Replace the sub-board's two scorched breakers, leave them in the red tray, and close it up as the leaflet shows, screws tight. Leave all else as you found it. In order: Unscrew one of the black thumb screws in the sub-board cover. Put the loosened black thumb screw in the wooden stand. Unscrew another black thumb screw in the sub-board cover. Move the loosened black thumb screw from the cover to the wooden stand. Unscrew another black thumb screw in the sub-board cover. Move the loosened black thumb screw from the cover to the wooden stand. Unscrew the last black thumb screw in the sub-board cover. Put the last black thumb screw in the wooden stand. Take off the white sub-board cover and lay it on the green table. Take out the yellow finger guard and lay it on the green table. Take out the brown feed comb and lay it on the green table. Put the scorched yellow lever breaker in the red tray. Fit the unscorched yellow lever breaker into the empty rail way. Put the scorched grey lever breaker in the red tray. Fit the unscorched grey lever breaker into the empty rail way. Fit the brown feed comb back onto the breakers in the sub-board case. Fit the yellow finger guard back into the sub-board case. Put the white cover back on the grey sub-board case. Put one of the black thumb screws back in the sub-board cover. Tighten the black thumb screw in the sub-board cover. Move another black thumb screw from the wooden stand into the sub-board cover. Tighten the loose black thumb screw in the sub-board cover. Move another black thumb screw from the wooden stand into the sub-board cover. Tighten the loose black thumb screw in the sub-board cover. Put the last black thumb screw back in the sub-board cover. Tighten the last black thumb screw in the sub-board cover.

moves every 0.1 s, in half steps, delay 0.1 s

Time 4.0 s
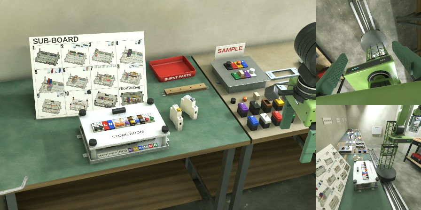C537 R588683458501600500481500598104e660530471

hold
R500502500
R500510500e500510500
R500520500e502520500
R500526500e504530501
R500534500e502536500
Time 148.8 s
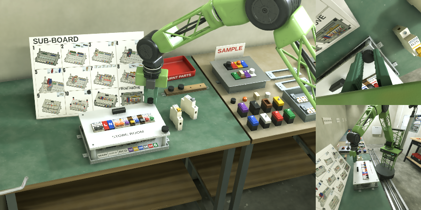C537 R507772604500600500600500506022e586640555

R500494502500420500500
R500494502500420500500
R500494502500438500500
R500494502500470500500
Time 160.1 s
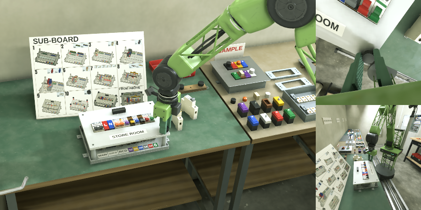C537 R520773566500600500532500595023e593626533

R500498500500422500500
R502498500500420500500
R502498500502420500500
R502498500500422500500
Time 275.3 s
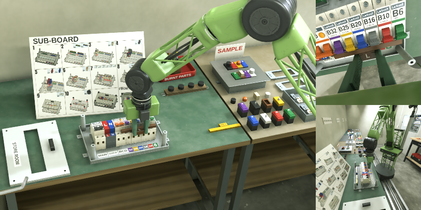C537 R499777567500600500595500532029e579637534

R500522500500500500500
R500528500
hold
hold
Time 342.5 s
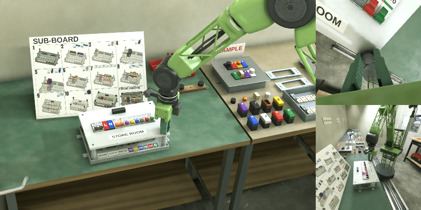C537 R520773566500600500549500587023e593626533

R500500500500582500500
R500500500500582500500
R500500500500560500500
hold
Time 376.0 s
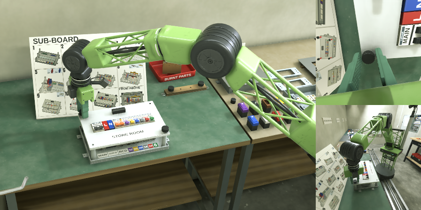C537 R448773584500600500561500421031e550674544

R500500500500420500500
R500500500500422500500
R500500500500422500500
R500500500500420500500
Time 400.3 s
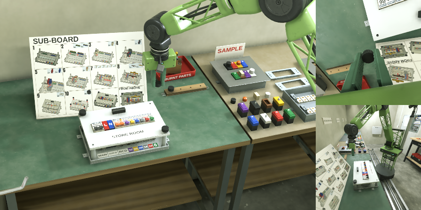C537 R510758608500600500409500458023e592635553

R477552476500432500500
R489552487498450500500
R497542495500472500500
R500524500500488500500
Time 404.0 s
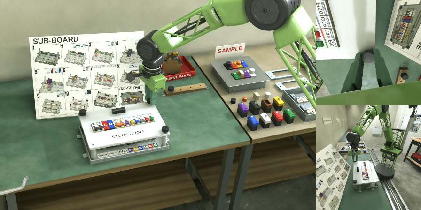C537 R507772604500600500461500592023e586640555

R496500501500580502500
R496500501502578502500
R496500501502578500500
R496500501502580500500
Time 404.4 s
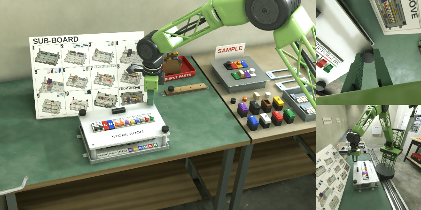C537 R507772604501600500520500598023e586641555

R495500503502580502500
R495500503502578502500
R495500503502578500500
R495500503502580500500
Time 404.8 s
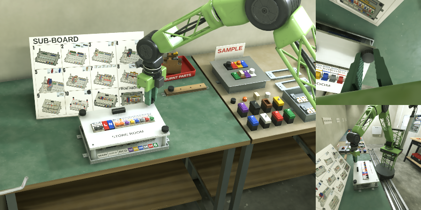C537 R507772604501600500573500569023e586641555

R495500503502580500500
R497500503502578500500
R497500503502578500500
R497500503502580500500
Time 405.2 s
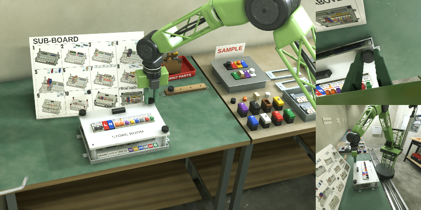C537 R507772604500600499597500522023e586641555

R497500503502580500500
R497502503502578500500
R497502503502578500500
R499502504502580500500
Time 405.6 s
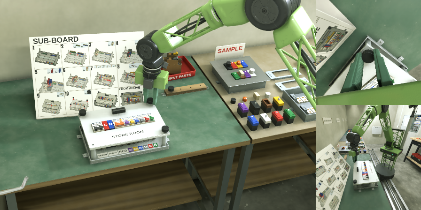C537 R507772604500600499590500456023e586641555

R499502504502580500500
R499502504502578500500
R500502502502578500500
R500502502502580500500
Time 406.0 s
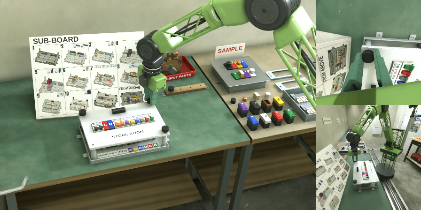C537 R507772604500600500548500412023e586640555

R500502502500580500500
R500502502500578498500
R500502502502578498500
R500502502500574500510
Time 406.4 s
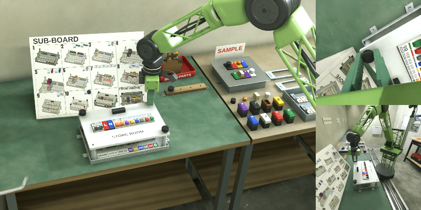C537 R507772604500600500489500401023e586641555

R500502502500546500508
hold
hold
hold
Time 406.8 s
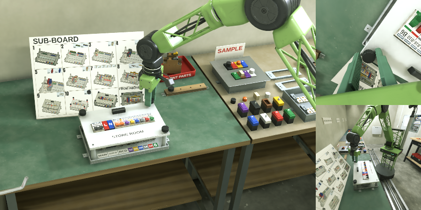C537 R507772604500600500462500407031e586641555

R500500500500500500500
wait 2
R500500500500466500500
R500500500500432500500
R500500500500422500500
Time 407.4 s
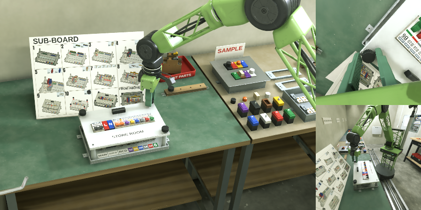C537 R507772604500600500479500402031e586641555

R500500500500422500500
R500500500500422500500
R500500500500422500500
R500500500500422500500
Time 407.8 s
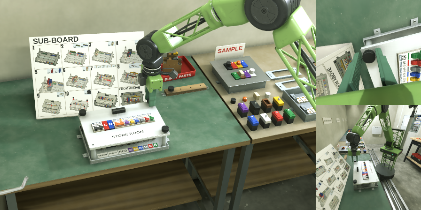C537 R507772604500600500538500408031e586641555

R500500500500420500500
R500500500500420500500
R500500500500422500500
R500500500500422500500
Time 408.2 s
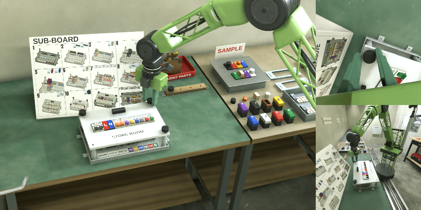C537 R507772604500600500588500453031e586641555

R500500500500422500500
R500500500500422500500
R500500500500420500500
R500498500500420500500
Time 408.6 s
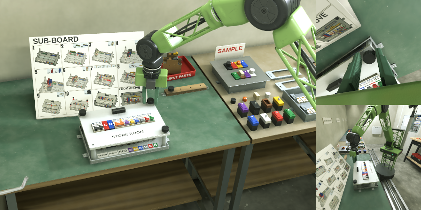C537 R507772604500600500600500504031e586641555

R500498500500422500500
R500500500500422500500
R500502500500422500500
R500500500500422500500
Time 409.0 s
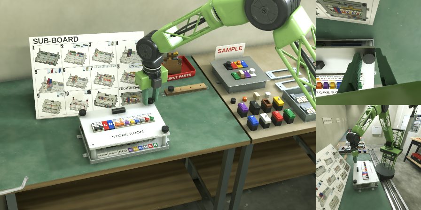C537 R507772604500600500575500566031e586641555

R500500500500420500500
R500500500500420500500
R500500500500422500500
R500500500500422500500
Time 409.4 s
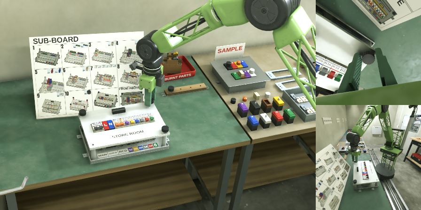C537 R507772604500600500530500595031e586641555

R500500500502422500500
R500500500502422500500
R500498500500420498500
R500500500500420498500
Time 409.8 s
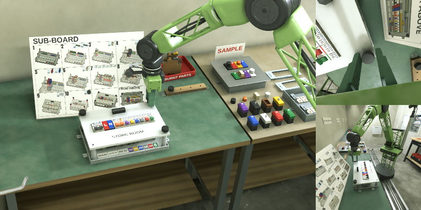C537 R507772605500600500463500593031e586641555

R500500500500422500500
R502500500500422500500
R500500500500422500500
R500500500500420500500
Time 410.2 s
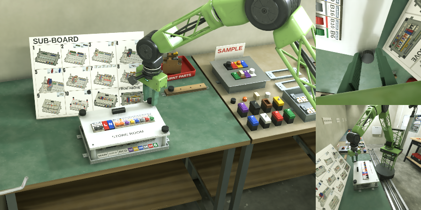C537 R507772604500600500417500556031e586641555

R500500500500420500500
R500500500500422500500
R500500500500422500500
R500500500500422500500
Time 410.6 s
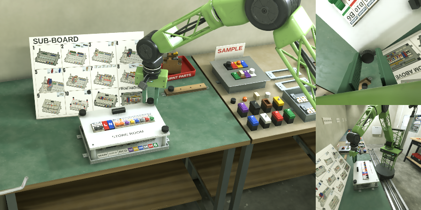C537 R507772604500600500400500505031e586640555

R500500500500422500500
R500500500500420500500
R500500500500420500500
R500500500500428500500
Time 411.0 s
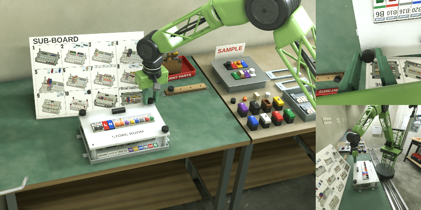C537 R507772604500600500415500447031e586640555

R500500500500456500500
hold
R500500500500498500500
hold
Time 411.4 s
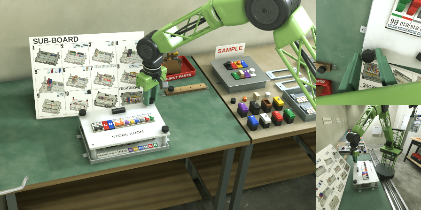C537 R507772604500600500433500426031e586640555

R500500500500506500479
R500500500500534500500
R500500500500564500500
R500500500500576500500
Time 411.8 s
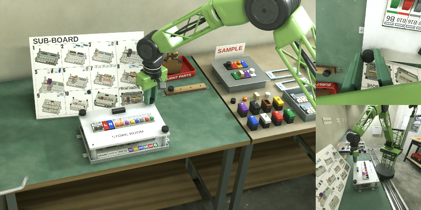C537 R507772605500600500420500439024e586640555

R500500500500578500500
R500500500500580500500
R498500500500580500500
R498500500500578500500
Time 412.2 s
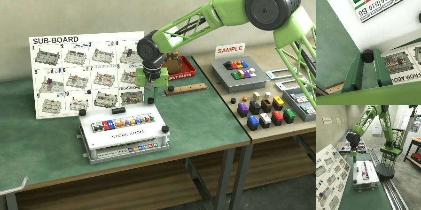C537 R507772605500600500400500503023e586641555

R498500500500578500500
R498500500500580500500
R498500500500580500500
R496500499500578500500
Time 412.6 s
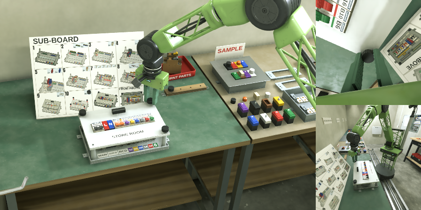C537 R507772605500600500420500560023e586640555

R496500499500578500500
R496500499500580500500
R496500501500580500500
R496500501500578500500
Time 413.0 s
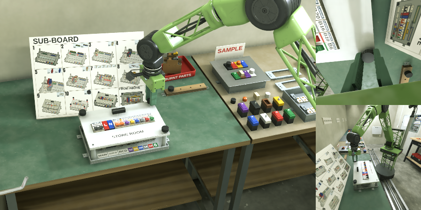C537 R507772604500600500469500595023e586641555

R496500501500578500500
R496500501500578500500
R496500501500580500500
R496500501500580500500
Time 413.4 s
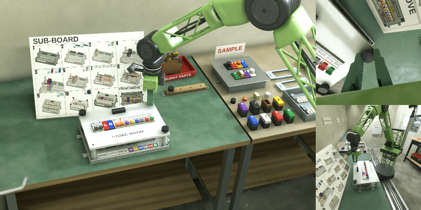C537 R507772604501600500529500596023e586641555

R495500503502578500500
R495500503502578500500
R495500503502580500500
R495500503502580500500
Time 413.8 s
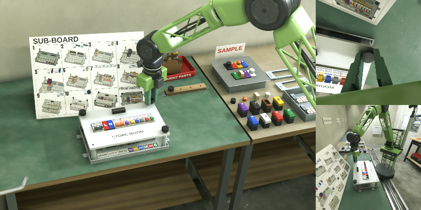C537 R507772604501600500578500562023e586641555

R495500503502578500500
R495500503502578500500
R497500503502580500500
R497500503502580500500
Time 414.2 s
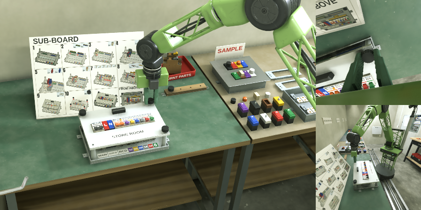C537 R507772604500600499600500506023e586641555

R497500503502578500500
R497500503502578500500
R499500504502578500500
R499500504502580500500
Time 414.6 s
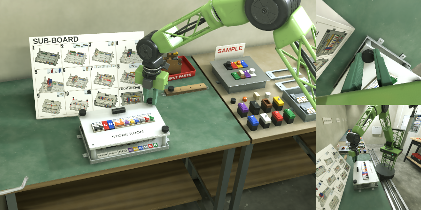C537 R507772604500600499586500448023e586641555

R499500504502580500500
R499500504502578500500
R499500504500578500500
R500500502500580500500
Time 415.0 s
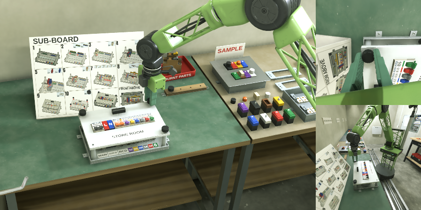C537 R507772604500600499541500409023e586641555

R500500502502580500500
R500500502500578498500
R502500502500578500500
R502500502500574500510
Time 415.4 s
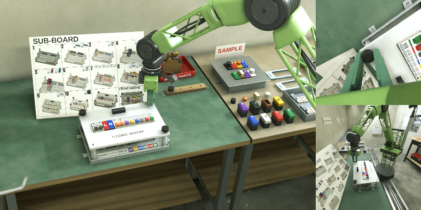C537 R507772604500600500481500402023e586641555

R500500502500546500508
R500500500
hold
hold
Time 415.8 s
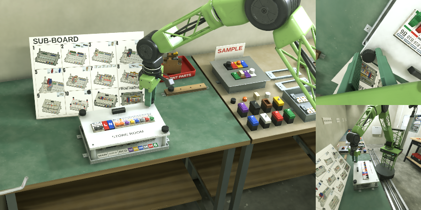C537 R507772604500600500462500408031e586641555

hold
R500500500500466500500
R500500500500432500500
R500500500500422500500
R500500500500422500500
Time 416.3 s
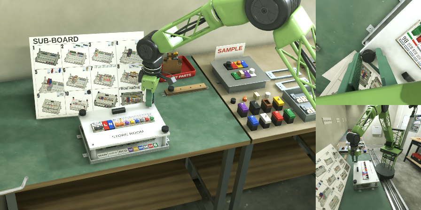C537 R507772604500600500494500400031e586641555

R500500500500422500500
R500500500500420500500
R500500500500420500500
R500500500500422500500
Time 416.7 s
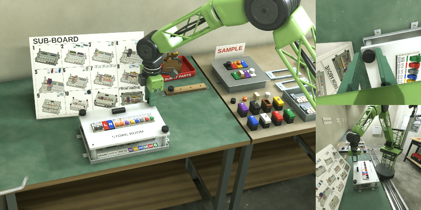C537 R507772604500600500552500415031e586641555

R500500500500422500500
R500500500500420500500
R500500500500420500500
R500500500500422500500
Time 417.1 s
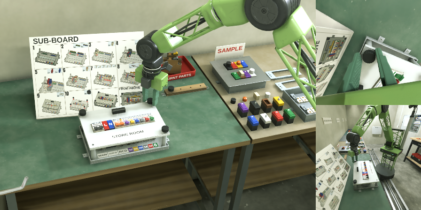C537 R507772604500600500592500460031e586641555

R500500500500422500500
R500500500500422500500
R500500500500422500500
R500500500500420500500
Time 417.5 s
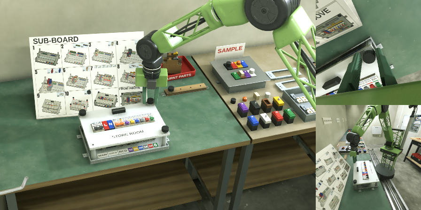C537 R507772604500600500598500519031e586641555

R500500500500420500500
R500500500500422500500
R500500500500422500500
R500500500500422500500
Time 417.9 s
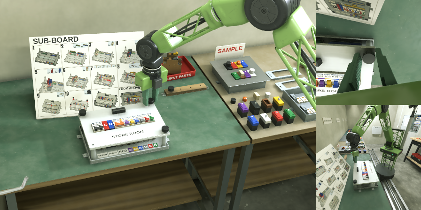C537 R507772604500600500575500567031e586641555

R500500500500422500500
R500500500500420500500
R500500500500420500500
R500500500500422500500
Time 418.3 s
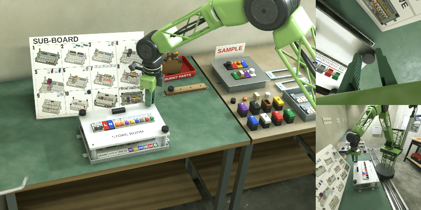C537 R507772604500600500515500599031e586641555

R500500500500422500500
R500500500500422500500
R500500500500422500500
R500500500500420500500
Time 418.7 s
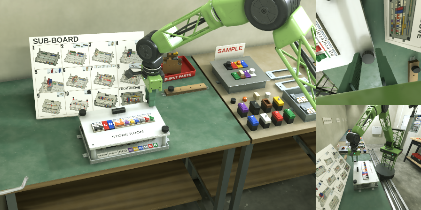C537 R507772604500600500464500593031e586641555

R500500500500420500500
R500500500500422500500
R500500500500422500500
R500500500500422500500
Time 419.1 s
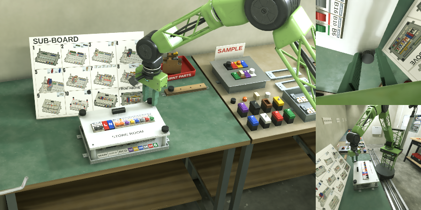C537 R507772604500600500413500549031e586641555

R500500500500420500500
R500500500500420500500
R500500500500422500500
R500500500500422500500
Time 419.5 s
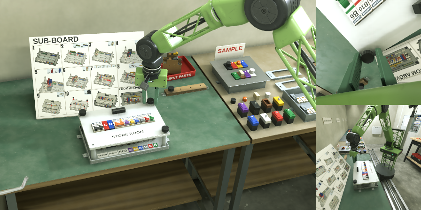C537 R507772604500600500400500490031e586641555

R500500500500422500500
R500500500500422500500
R500500500500426500500
R500500500500454500500
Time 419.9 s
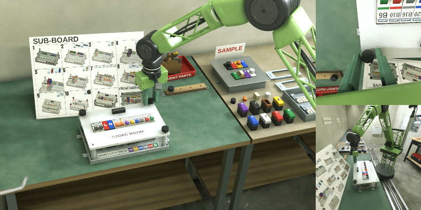C537 R507772604500600500423500436031e585641555

hold
hold
hold
R500500500500534500479
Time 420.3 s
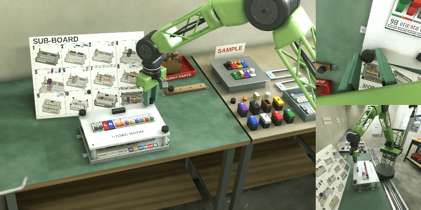C537 R507772604500600500433500426031e585641555

R500500500500568500500
R500500500500578500500
R500500500500578500500
R500500500500580500500
